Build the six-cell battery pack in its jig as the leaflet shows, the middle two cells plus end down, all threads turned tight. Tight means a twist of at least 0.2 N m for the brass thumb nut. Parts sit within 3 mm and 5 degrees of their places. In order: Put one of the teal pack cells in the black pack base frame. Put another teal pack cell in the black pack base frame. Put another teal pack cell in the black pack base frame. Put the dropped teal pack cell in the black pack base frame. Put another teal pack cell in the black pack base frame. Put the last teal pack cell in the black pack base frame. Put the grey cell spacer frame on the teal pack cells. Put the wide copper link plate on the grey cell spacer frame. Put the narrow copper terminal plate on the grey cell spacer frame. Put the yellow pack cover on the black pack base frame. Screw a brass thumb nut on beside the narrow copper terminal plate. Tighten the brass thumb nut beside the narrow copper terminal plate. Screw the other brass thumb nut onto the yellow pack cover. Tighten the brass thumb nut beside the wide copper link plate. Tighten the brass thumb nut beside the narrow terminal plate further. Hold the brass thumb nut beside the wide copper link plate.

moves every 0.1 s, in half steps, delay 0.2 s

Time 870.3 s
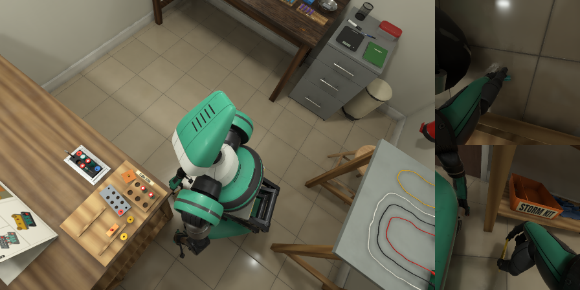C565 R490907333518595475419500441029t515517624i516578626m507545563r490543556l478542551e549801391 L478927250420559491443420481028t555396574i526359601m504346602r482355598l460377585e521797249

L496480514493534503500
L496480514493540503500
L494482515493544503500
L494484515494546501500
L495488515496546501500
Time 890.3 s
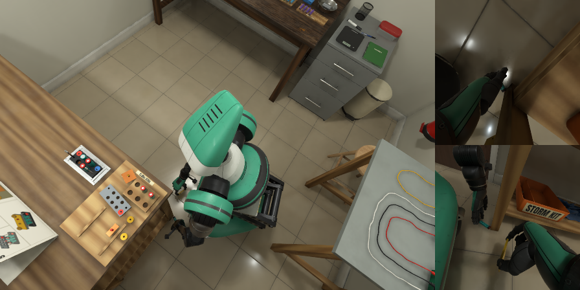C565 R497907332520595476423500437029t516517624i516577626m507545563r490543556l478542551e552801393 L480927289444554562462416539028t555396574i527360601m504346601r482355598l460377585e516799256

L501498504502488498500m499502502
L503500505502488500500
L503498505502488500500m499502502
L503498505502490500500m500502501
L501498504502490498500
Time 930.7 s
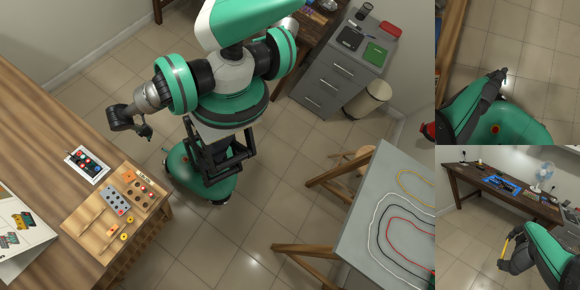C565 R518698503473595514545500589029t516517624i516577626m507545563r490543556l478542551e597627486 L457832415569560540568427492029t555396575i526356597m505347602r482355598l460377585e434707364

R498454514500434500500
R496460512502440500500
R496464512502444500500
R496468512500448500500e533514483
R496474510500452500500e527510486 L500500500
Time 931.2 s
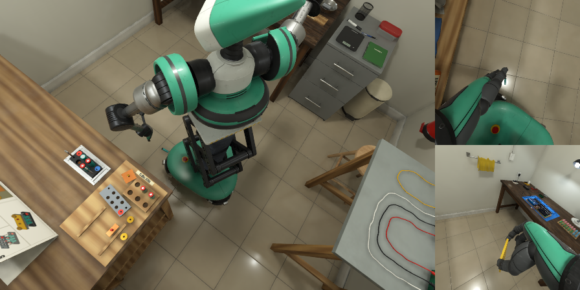C565 R517684506470595495482500598029t516517624i516577626m507545563r490543556l478542551e622632477 L456832415569560540568427492029t555396575i526356597m505347602r482355598l460377585e434707365

R497480508500458500500e518508491
R499490504500474500500
hold
R500500500500498500500
hold
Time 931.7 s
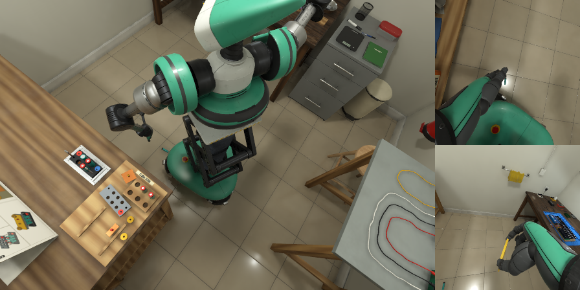C565 R517680507473595486454500589029t516517624i516577626m507545563r490543556l478542551e626634475 L456832415569560540568427492029t555396575i526356597m505347602r482355598l460377585e434707365

hold
B500499501
B501493506
R500498500 B502481517
B503468529
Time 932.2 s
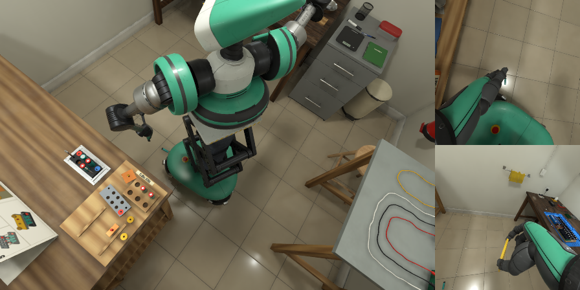C565 R517680507473595486453500588029t516517624i516577626m507545563r490543556l478542551e626634475 L457832415569560540568427492029t555396575i526356597m505347602r482355598l460377585e434707365

R509500506500500502500 B504457539
B506449546
B507445550
B507446549
B506451545
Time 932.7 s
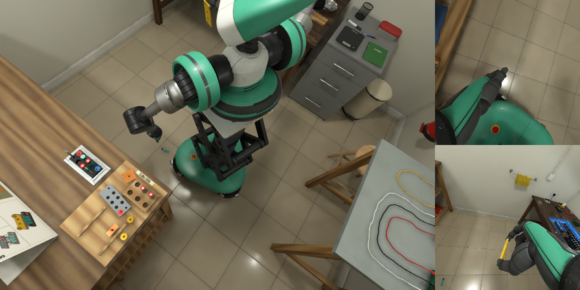C565 R518680515474595483443499582029t516517624i516577626m507545563r490543556l478542551e630634495 L470832416563560549569427501029t555396575i526356597m505347602r482355598l460377585e452707363

B505458539
B503469529
B501482516
B500494507
R495498493 B500500507
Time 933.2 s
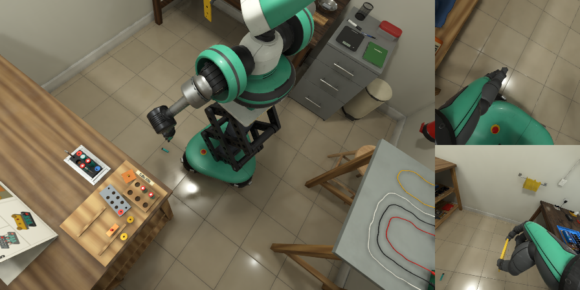C565 R518680525477595479432500573029t516517624i516577626m507545563r490543556l478542551e631634521 L484832419556561557568428511029t555396575i526356597m505347602r482355598l460377585e475707364

B501502513
B502502520
B502503527
B502504534
R498498498 B502505541
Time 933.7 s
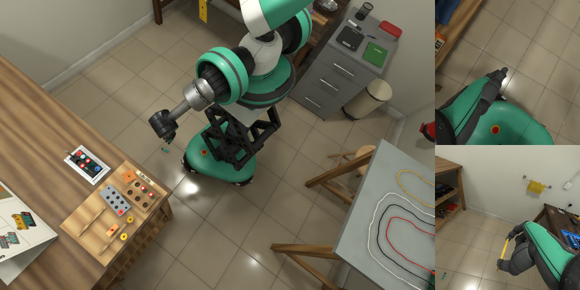C565 R510680521478595478428499569029t516517624i516577626m507545563r490543556l478542551e624634526 L483832414552560560567427515029t555396575i526356597m505347602r482355598l460377585e478707359

B503505548
B503506554
B504506560
B504507565
B504507569
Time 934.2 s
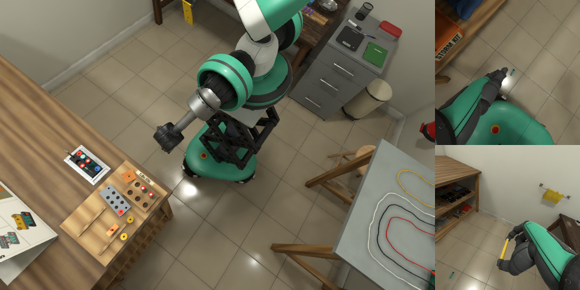C565 R491680509482595475418500557029t516517624i516577626m507545563r490543556l478542551e606634531 L481832399542560568564427525029t555396575i526356597m505347602r482355598l460377585e484707346

B504508573
B505508578
B505508581
B505508584
B505509586
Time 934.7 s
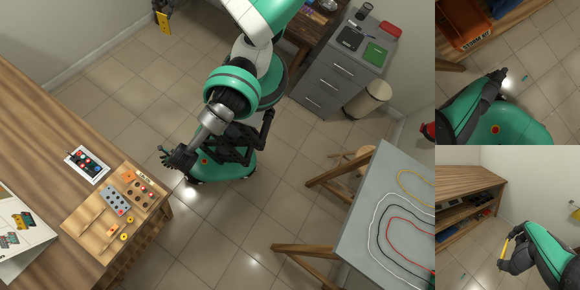C565 R461680480490595471405500530029t516517624i516577626m507545563r490543556l478542551e562634534 L484832371521560577554427543029t555396575i526356597m505347602r482355598l460377585e503707320

B505509587
B505509587
B505509588
B505509587
B505509586
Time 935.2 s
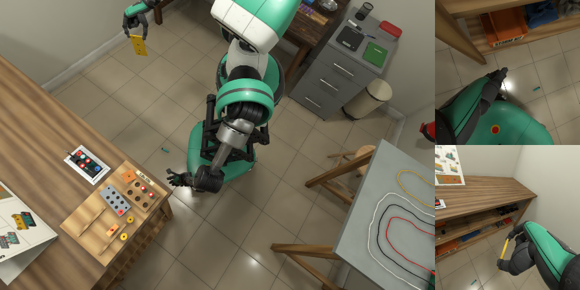C565 R442680444499595469400500502029t516517624i516577626m507545563r490543556l478542551e527634526 L494832347498560580540427556029t555396575i526356597m505347602r482355598l460377585e524707305

B505509585
B505509583
B505508579
B505508576
B504507572
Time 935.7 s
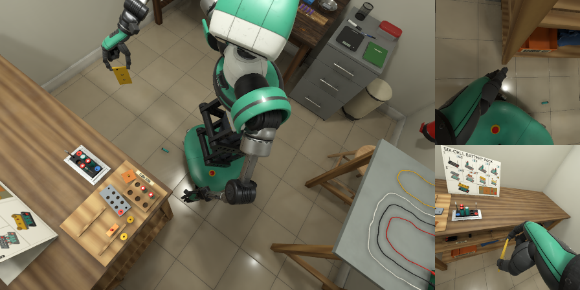C565 R433680401508595470404500472029t516517624i516577626m507545563r490543556l478542551e489634505 L513832324474560575521427565029t555396575i526356597m505347602r482355598l460377585e555707294

B504507567
B504506562
B504506557
B503505551
B503505545
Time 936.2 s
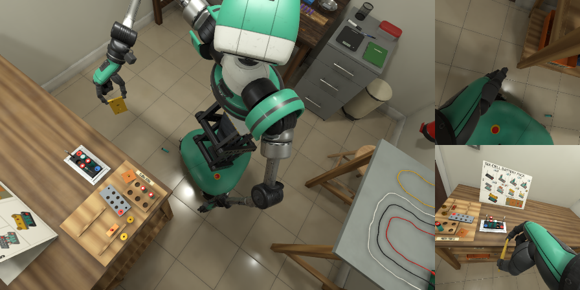C565 R436680366515595473414500449029t516517624i516577626m507545563r490543556l478542551e464634480 L532832311456560567504427568029t555396575i526356597m505347602r482355598l460377585e581707292

B502504539
B502503532
B502502525
B501502517
B500501510
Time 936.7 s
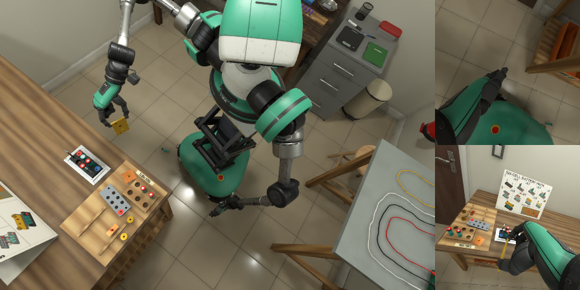C565 R442680347519595476422500437029t516517624i516577626m507545563r490543556l478542551e452634461 L544832306447560560494427568029t555396575i526356597m505347602r482355598l460377585e597707294

B502500506
B508500510
B517500520
B526499532
B533499540
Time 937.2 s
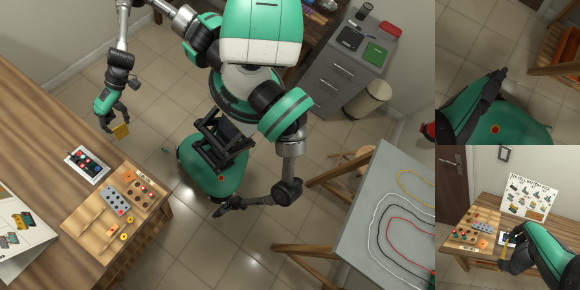C565 R443679339520595476426499433029t516517624i516577626m507545563r490543556l478542551e446634452 L547831303444560556491428568029t555396575i526356597m505347602r482355598l460377585e601707294

B536500544
B535500543
B530499538
B523499529
B514500517
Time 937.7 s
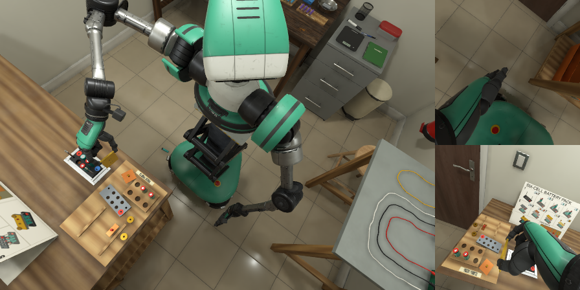C565 R438680309524595480437500423029t516517624i516577626m507545563r490543556l478542551e425634423 L547832290436560548480427566029t555396575i526356597m505347602r482355598l460377585e602707290

hold
hold
hold
hold
hold
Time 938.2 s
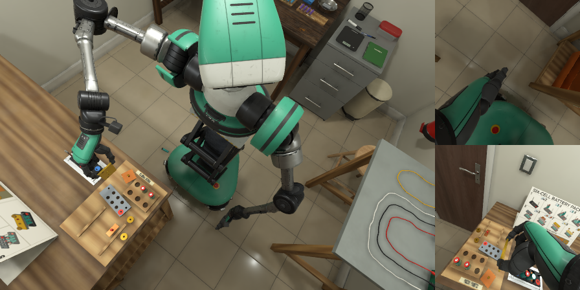C565 R439680304524595481439499421029t516517624i516577626m507545563r490543556l478542551e422634417 L548832288435560546479427565029t555396575i526356597m505347602r482355598l460377585e602707289

hold
hold
hold
hold
hold
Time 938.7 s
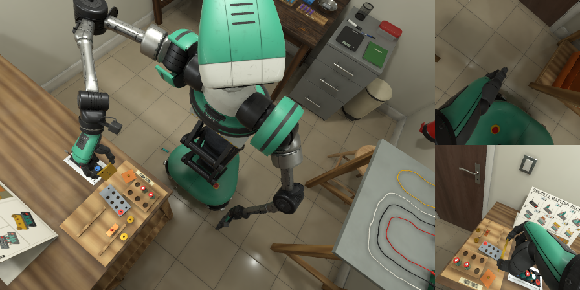C565 R438680304524595481439500421029t516517624i516577626m507545563r490543556l478542551e422634417 L548832288435560546478427565029t555396575i526356597m505347602r482355598l460377585e602707289

R490504488502500502500
R478510474503498505500
R462516458505496507500
R450522443507496509500
R441524436506496511500
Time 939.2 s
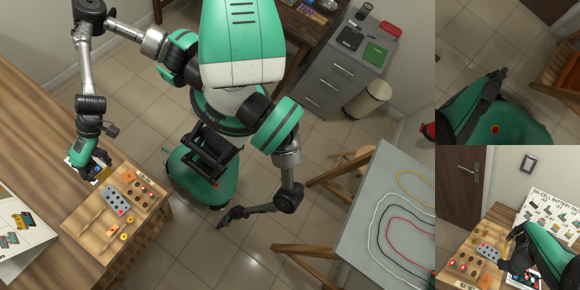C565 R435681301523596482440500420029t516517624i516577626m507545563r490543556l478542551e421633414 L548832288435560546478427565029t555396575i526356597m505347602r482355598l460377585e602707289

R438526431506496511500e502486425
R438526431506498511500
R438526431506498511500
R441532436506496511500
R446538443504496511500
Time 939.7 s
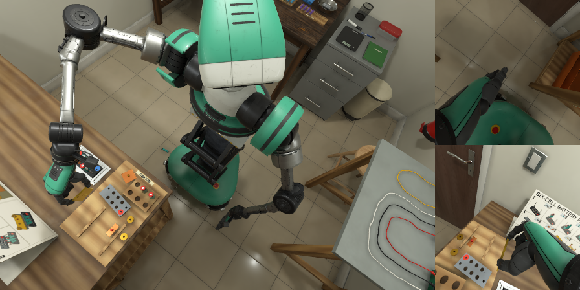C565 R418689282514599490443500418029t516517624i516577626m507545563r490543556l478542551e422631392 L548832288435560546478427565029t555396575i526356597m505347602r482355598l460377585e602707289

R464546460503498509500
R479552478501500506500
R491548492
R496538497500500502500
R500522500
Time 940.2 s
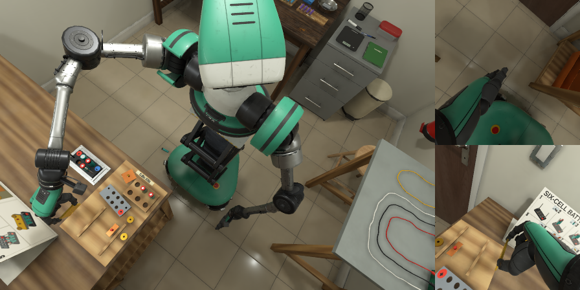C565 R410701273508599494445499417029t516517624i516577626m507545563r490543556l478542551e423636380 L548832288435560546478427565029t555396575i526356597m505347602r482355598l460377585e602707289

R500508500
hold
hold
R496502501
R494506501
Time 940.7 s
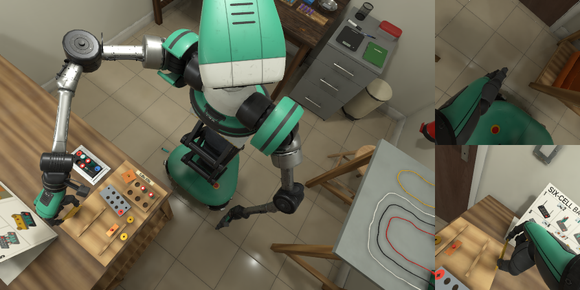C565 R410704273508600494445499417029t516517624i516577626m507545563r490543556l478542551e423637380 L548832288435560546479427565029t555396575i526356597m505347602r482355598l460377585e602707289

R494508501500500498500
R498508500
R502506498502500502500
R509504495503500505500
R513504492505500507500e509488481
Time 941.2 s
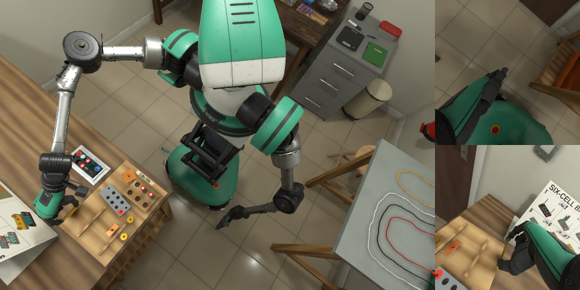C565 R409706273509599494445500417029t516517624i516577626m507545563r490543556l478542551e423638379 L548832288435560546478427565029t555396575i526356597m505347602r482355598l460377585e602707289

R518508487507500507500
R523510483507500509500
R527516482508502513500
R527518480510500514500
R526518480510500514500
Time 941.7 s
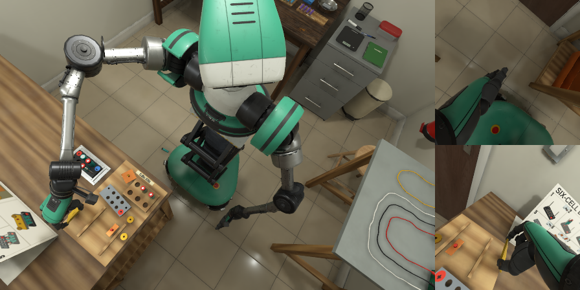C565 R413708270502600499445500417029t516517624i516577626m507545563r490543556l478542551e425637374 L548832288435560546479427565029t555396575i526356597m505347602r482355598l460377585e602707289

R525520484510500514500
R525522484510500514500
R523526483510500514500
R521526485510500514500
R520528487508500513500
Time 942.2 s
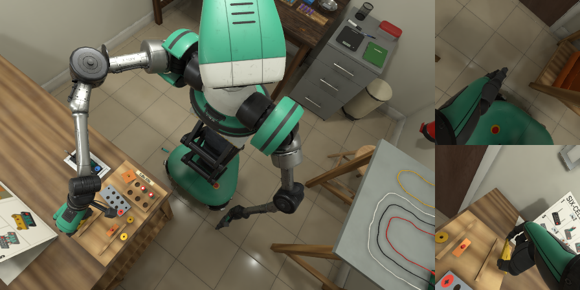C565 R419714265488599509444501417029t516517624i516577626m507545563r490543556l478542551e432637362 L548832288435560546478427565029t555396575i526356597m505347602r482355598l460377585e602707289

R518528487508500513500
R518530487510500514500
R516530488510500514500e519530469
R514532490508500511500e512540476
R509530491508500511500e511542480
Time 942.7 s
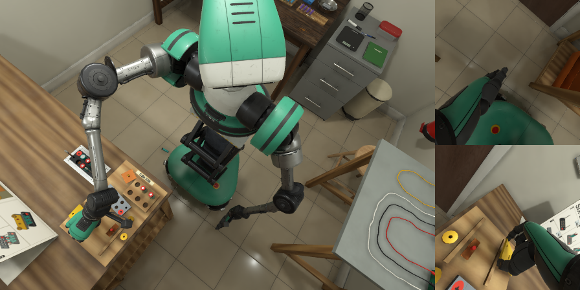C565 R423721262477596517444501417029t516517624i516577626m507545563r490543556l478542551e437639354 L548832288435560546478427565029t555396575i526356597m505347602r482355598l460377585e602707289

R507526493508500511500e513536480
R509524495506500511500e513530484
R507522497505500509500e513522484
R505516497505500507500e510522489
R502514498503500505500e508520489
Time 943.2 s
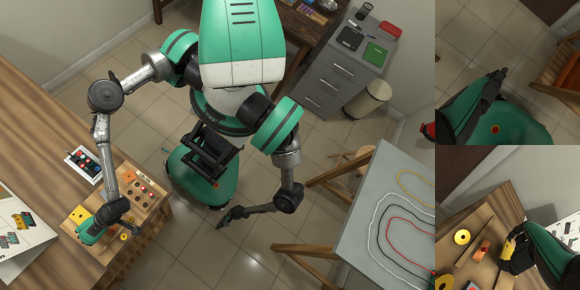C565 R425729261468592523444501417029t516517624i516577626m507545563r490543556l478542551e440649348 L548832288435560546478427565029t555396575i526356597m505347602r482355598l460377585e602707289

R502512498503500505500e505520495
R502508500e503516494
R502504500502500502500e500514500
R500500500
hold
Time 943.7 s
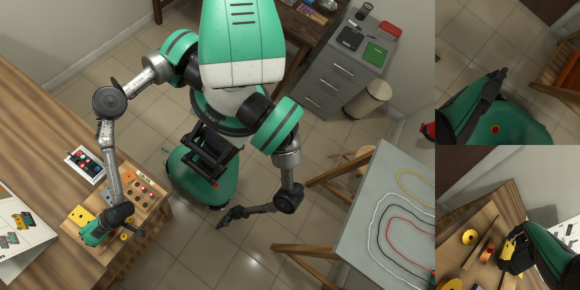C565 R426731261464590526444502417029t516517624i516577626m507545563r490543556l478542551e442654346 L548832288435560546478427565029t555396575i526356597m505347602r482355598l460377585e602707289

hold
Rt501520496i501479495
Rt500507499i500493499
Rt500499500i500501500
Rt500499500i501501500
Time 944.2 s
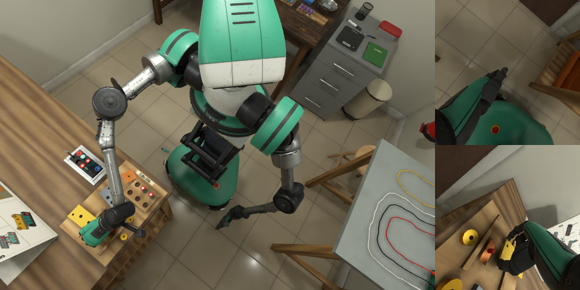C565 R426732261464589526444501417030t516516624i515578625m507545563r490543556l478542551e442655346 L548832288435560546479427565029t555396575i526356597m505347602r482355598l460377585e602707289

Rt500498500i501502500
Rt500498500i500502500
Rt500494500i500505500m500500502r500499501l500499501
Rt500490500i500510500m500499506r500497503l500498504
Rt499492500i499507500r500498506l500499503
Rm500500506l501499505
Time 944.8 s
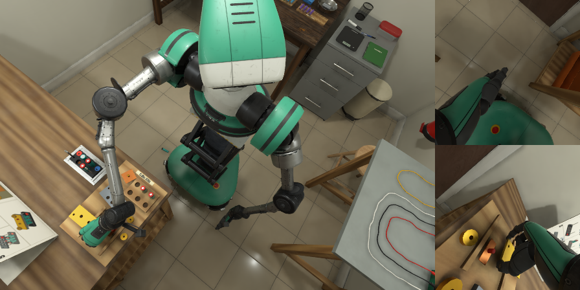C565 R426732261464589526444502417038t516511625i516583626m507544564r490542557l478541552e442655346 L548832288435560546479427565029t555396575i526356597m505347602r482355598l460377585e602707289

Rm499500506r500500503l501499504
Rt500501500r500500502l501499504
Rt500501500m500500503r500500502l500500502
Rr500500502l500500502
R500496500m500500501r500500502
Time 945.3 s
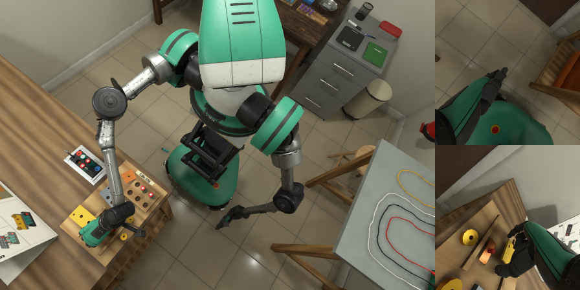C565 R426732261464589526444502417046t515505624i515589626m506544573r490540563l479539558e442655346 L548832288435560546479427565029t555396575i526356597m505347602r482355598l460377585e602707289

R502484500r500500502
R502468498
R504454501497500495500
R505444505493500491500
R510438514487500482500
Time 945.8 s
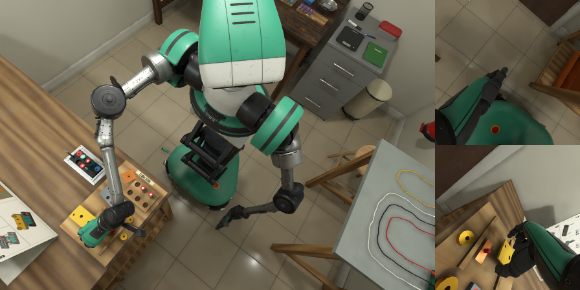C565 R426727260464590526444501417046t515505624i515589626m506544574r490540566l479539560e442653347 L548832288435560546479427565029t555396575i526356597m505347602r482355598l460377585e602707289

R513436522482500475500
R515432531480502473500
R516430537480500471500
R518430553480500471500
R517432574480500473500
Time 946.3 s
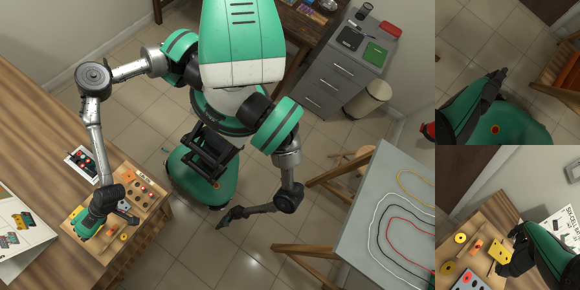C565 R430709266484598511444500417046t515505624i515589626m506544574r490540566l479539560e430643362 L548832288435560546479427565029t555396575i526356597m505347602r482355598l460377585e602707289

R514440591485500479500
R510450601492500487500
R512458603
R512462601501500496500
R511464599
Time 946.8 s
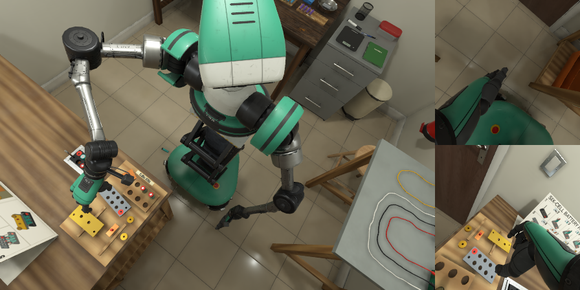C565 R434696286499600499444499417046t515505624i515589626m506544574r490540566l479539560e421640385 L548832288435560546479427565029t555396575i526356597m505347602r482355598l460377585e603707289

R509466593
R507472572
R505482547
R502492523
hold
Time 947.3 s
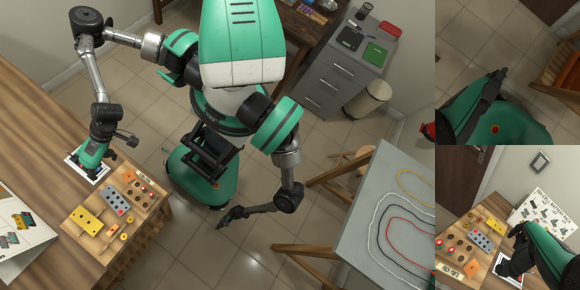C565 R436687309500600499444499417046t515505624i515589626m506544574r490540566l479539560e419640410 L548832288435560546479427565029t555396575i526356597m505347602r482355598l460377585e603707289

hold
hold
B499500499
B493500490
B481501473
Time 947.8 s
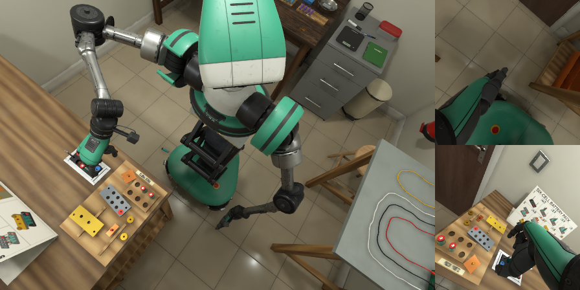C565 R436687310500600500444500417046t515505624i515589626m506544574r490540566l479539560e419640410 L548832288435560546479427565029t555396575i526356597m505347602r482355598l460377585e602707289

R503496507 B469502455
B461503443
B458503439
B460503442
B467503453
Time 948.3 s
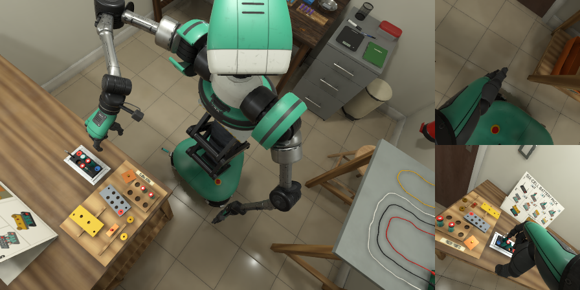C565 R437686335500600500433500426046t515505624i515589626m506544574r490540566l479539560e432640433 L545832298442560554488427568029t555396575i526356597m505347602r482355598l460377585e600707291

B479502470
B492500487
B499499493
B500499489
B499499481
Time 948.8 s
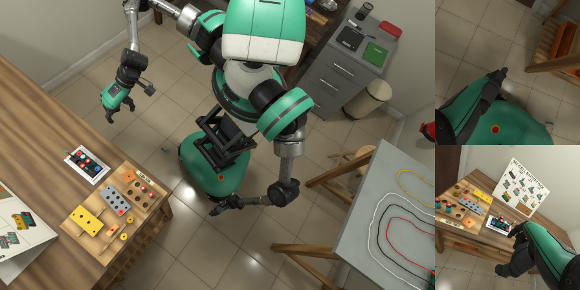C565 R441686356500600500425500434046t515505624i515589626m506544574r490540566l479539560e450640458 L543832307449560561496427569029t555396575i526356597m505347602r482355598l460377585e596707294

B499498474
B498497467
B498497460
B498497453
B498496447
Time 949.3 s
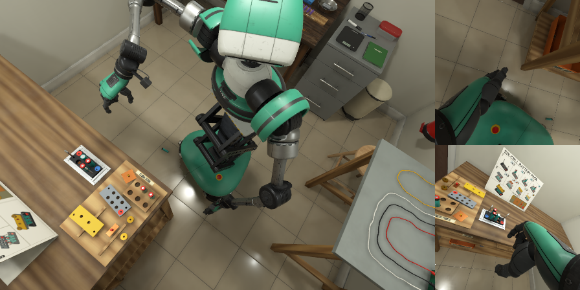C565 R438686370500600500418500443046t515505624i515589626m506544574r490540566l479539560e458640470 L534832310455560566503427569029t555396575i526356597m505347602r482355598l460377585e586707292

B498495441
B497495436
B497495431
B496495427
B496494423
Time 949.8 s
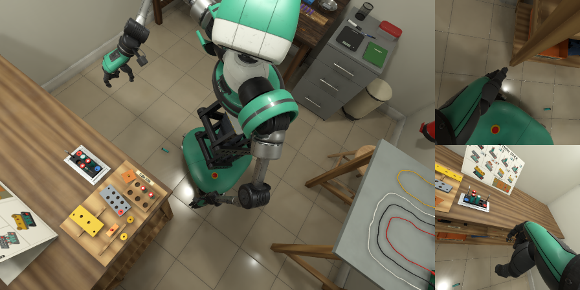C565 R435687400500600500408500462046t515505624i515589626m506544574r490540566l479539560e476640493 L516832320471560574518427566029t555396575i526356597m505347602r482355598l460377585e562707291

B496494419
B497494417
B496494415
B496493413
B496493412
